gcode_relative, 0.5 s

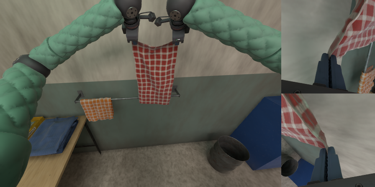R 762 -105 733, 74 -19 -64, 66 4 75, 2. L 747 116 733, 74 6 -67, -67 -4 -74, 2. Base. Head 8 35. Camera 155 4 821, 81 12 -58, 14 -99 -1

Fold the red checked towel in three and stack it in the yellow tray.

T1 G91 G1 X-0.3 Y4.2 Z0.4 A-0.2 B0.0 C0.0 S4.9
T2 G91 G1 X-0.3 Y4.3 Z-0.2 A-0.2 B0.0 C0.0 S0.0
M100 (base) -11.9 47.3 14.4
